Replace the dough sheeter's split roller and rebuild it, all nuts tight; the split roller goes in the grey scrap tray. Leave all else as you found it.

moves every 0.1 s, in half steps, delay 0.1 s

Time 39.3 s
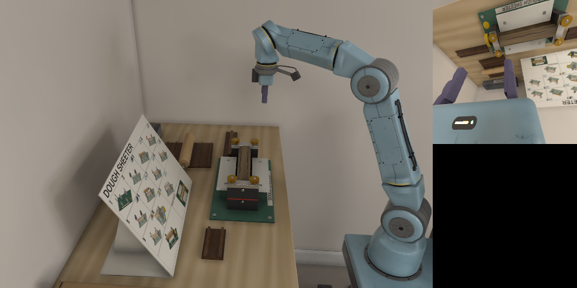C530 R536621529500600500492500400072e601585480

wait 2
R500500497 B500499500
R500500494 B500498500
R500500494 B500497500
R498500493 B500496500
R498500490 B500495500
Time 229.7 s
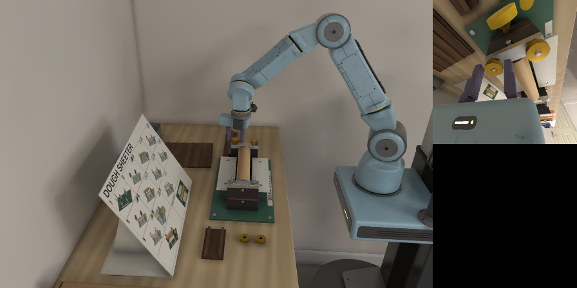C530 R519665541500600500597500477038e586567540

R495500517499394499500
R492500515500398500481
R492500506500430500500
R493500499
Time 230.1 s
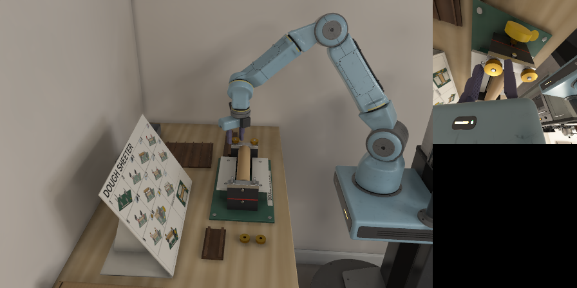C530 R518666545500600500584500555037e587569548

R498500493501532499500
R505500491500582500500
R505500488500606500500
R502500489500608500500
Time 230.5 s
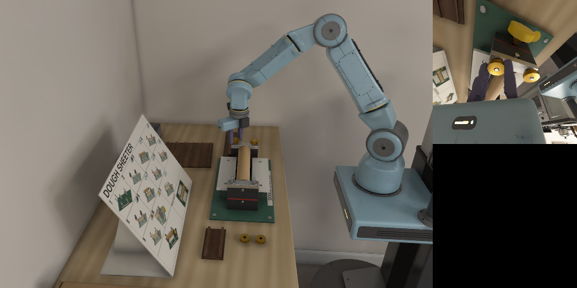C530 R517666544500600500591500540027e586569546

R499500489500606500500
R497500489501608501500
R495500490501608501500
R492500490501608501500
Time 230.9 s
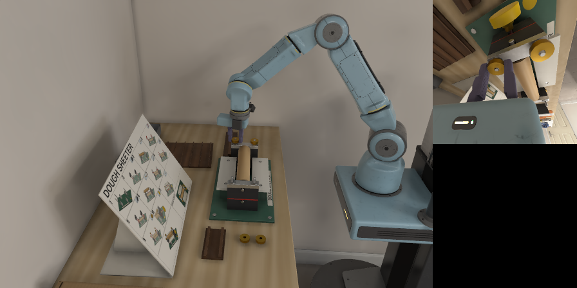C530 R517666541500600500592500460027e585567539

R490500493501612501500
R488498495501612501500
R487498496501612501500
R486498501503614500500
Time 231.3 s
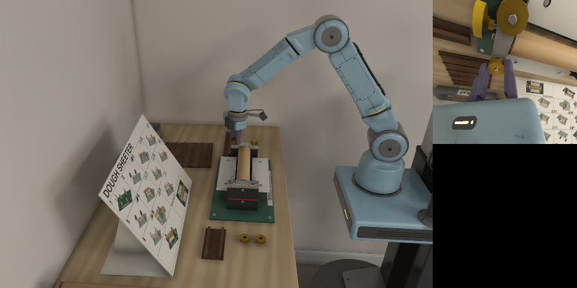C530 R515666539500600499532499405027e583568532

R486498503503616500500
R488498508503616500500
R489498509503620500500
R492498512503616500500
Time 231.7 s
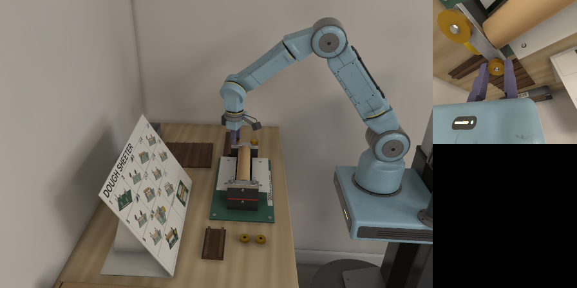C530 R513666539500600499447499415027e580569525

R494498513501616499500
R496498516501620499500
R499498516501618499500
R503498514501616499500
